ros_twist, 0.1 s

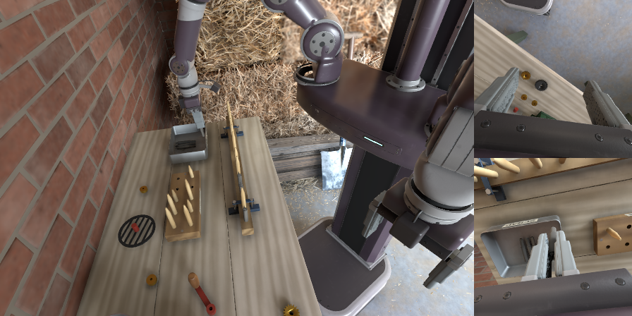R 339 -452 167, -6 3 -100, 46 89 0, 12. L 322 245 275, 0 0 -100, 0 100 0, 94. Base. Camera 624 290 684, -37 -65 -67, -83 56 -9

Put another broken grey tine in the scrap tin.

right_twist: {linear: {x: 0.043, y: -0.182, z: -0.115}, angular: {x: 0.15, y: 0.33, z: 0.00}}
right_gripper: {position: 0.000}
left_twist: {linear: {x: 0.002, y: -0.004, z: 0.000}, angular: {x: 0.00, y: 0.00, z: 0.00}}
left_gripper: {position: 0.094}
cmd_vel: {linear: {x: 0.000, y: 0.000}, angular: {z: 0.00}}
